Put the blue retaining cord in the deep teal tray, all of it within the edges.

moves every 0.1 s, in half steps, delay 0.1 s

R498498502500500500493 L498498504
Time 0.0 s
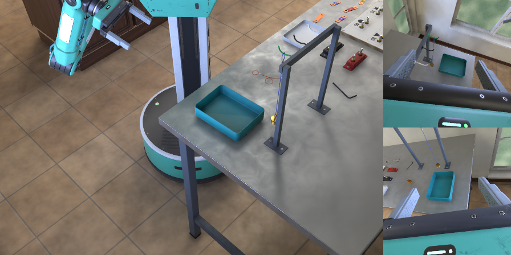C547 R456690523581543459451509413110e374748571 L581651540446552434421496561110e643701611

R512500501500502502500
R532502495502504504489
R560504491502504506500
R587506484504506508493
R601510482504510510500e568476451
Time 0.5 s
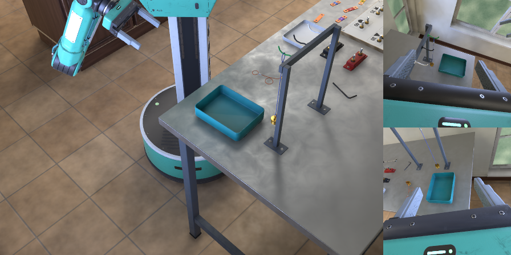C547 R468691520577547458448508415089e381744564 L581651540446552434421496561110e643701611

R603510481504510510493e576476453
R603508483504510510500
R603506483506510510493
R603508483506510510500
R603508481504510510493
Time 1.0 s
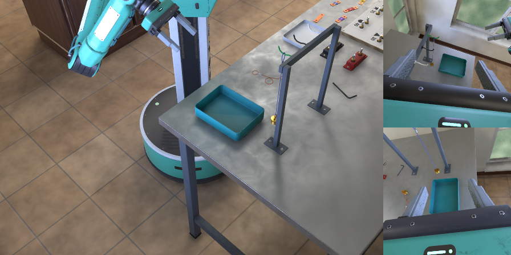C547 R496694514568557454440507420075e401735553 L581651540446552434421496561110e643701611

R603508481504508510500e589470474
R603508483504508510493
R603508483504510510500
R601506480504510508493
R603508481504510508500e579438485
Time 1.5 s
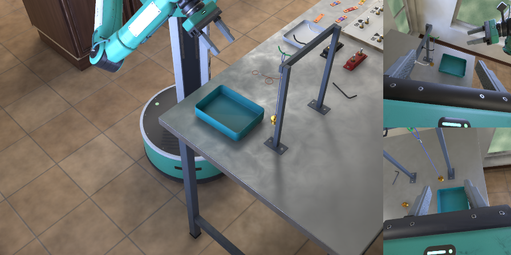C547 R524697509558565451433504426054e425724547 L581651540446552434421496561110e643701611

R603508483504510510493e563412483
R593506482504508510500e557412488
R579504485504506506493e552418494
R558502491504506504500e538434500
R540500492502504504500e526444501
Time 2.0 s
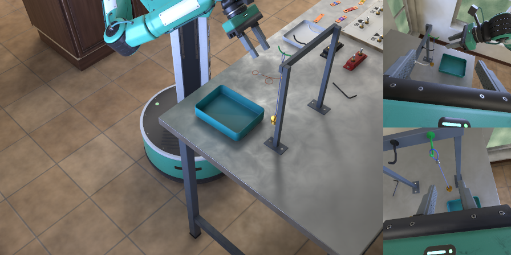C547 R548699504549571450428500431040e439703544 L581651540446552434421496561110e643701611

R524498495500502502500e518460501
Re508482500
hold
hold
hold
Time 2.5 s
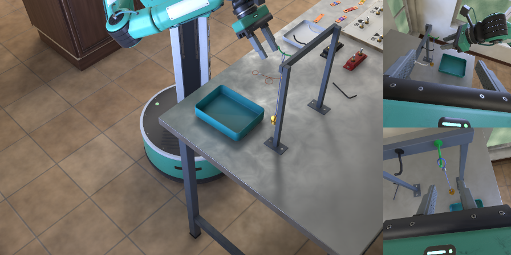C547 R551699503547572449427500431040e441698544 L581651540446552434421496561110e643701611

hold
hold
R498496506
R496496506
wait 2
R500498500500500500496
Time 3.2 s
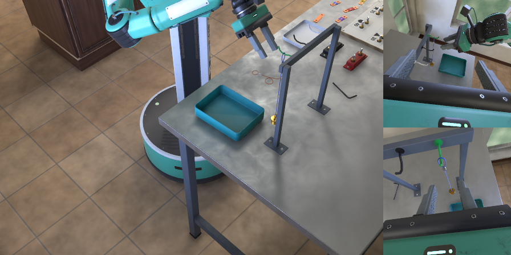C547 R551699503548572449427500431040e440698544 L581651540446552434421496561110e643701611

R510506490
R521514481500500500492
R525518475
R523516475500500498496e524494505
R521514477e522492505
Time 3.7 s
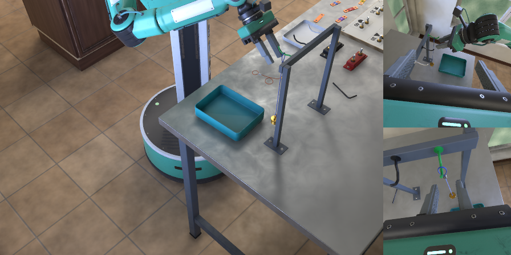C547 R556703498548572450427500431028e445698545 L581651540446552434421496561110e643701611

R517510483500500500496e524490505
R513508489e518498507
R508504492498500500500
hold
hold
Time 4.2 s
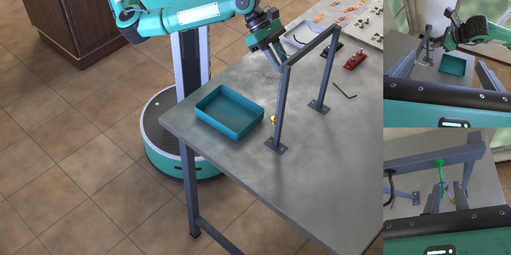C547 R560706494547572450427500431024e449697546 L581651540446552434421496561110e643701611

hold
R498496502500500498476
hold
R498498502500500500500
hold
hold
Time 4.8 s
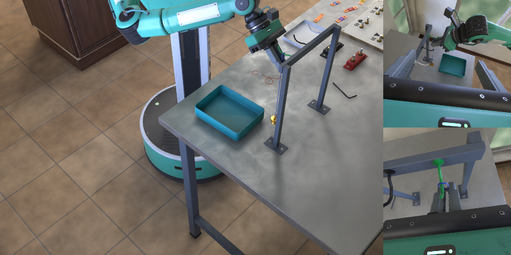C547 R560705494548572450427500431007e448697546 L581651540446552434421496561110e643701611

hold
R494488508
R489476512
R485466517
R479462523
R473460531
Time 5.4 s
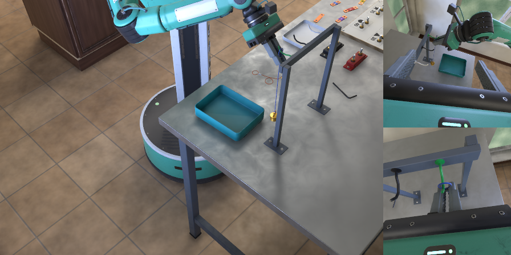C547 R557700497548572449427500431007e446694545 L581651540446552434421496561110e643701611

R464462534
R451472528502502502500
R439486517
R439496517502502502500
R445502520502502502500
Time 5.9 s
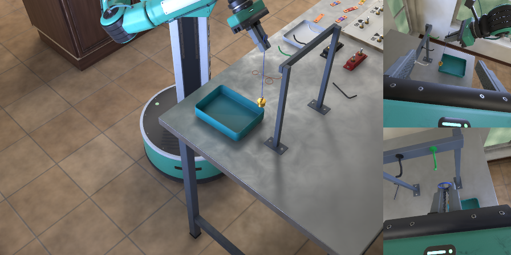C547 R544694503546573449426500432007e435693543 L580651540446552434421496561110e643701611

R451504520504502502500
R453506514504502504500
R456504504
R460504494502502502500
R472500495
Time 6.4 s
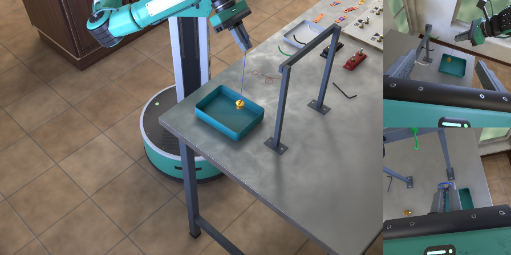C547 R533696505544575450425500434007e425695542 L581651540446552434421496561110e643701611

hold
hold
R500498502
hold
hold
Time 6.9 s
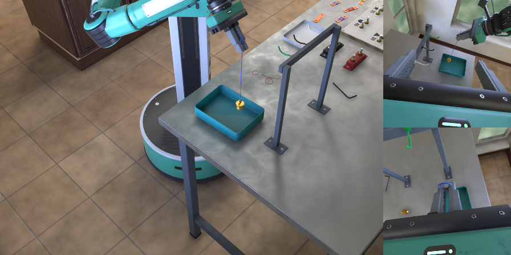C547 R532696504544575450425500434007e424695542 L581651540446552434421496561110e643701611

hold
hold
hold
R498524504e504522500
R498550504500502500500
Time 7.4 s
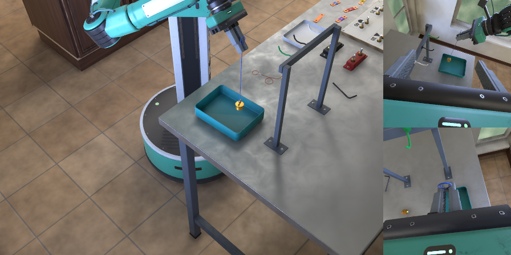C547 R532698504543575450425500434007e424697542 L581651541446552434421496561110e643701611

R498566502
R496566502
R498558504502502500500
R498544506
R494540510502500502500
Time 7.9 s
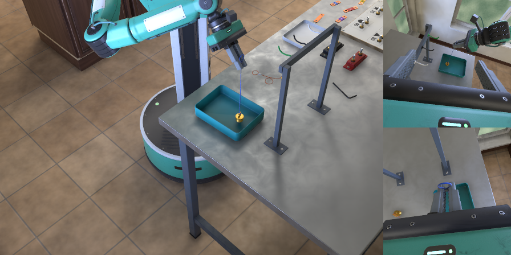C547 R532714504543576450424500435007e422707543 L581651540446552434421496561110e643701611

R487546513502500502500
R481566517502502502500
R475584523502502502500
R475596527504500502500
R473594527504500502500
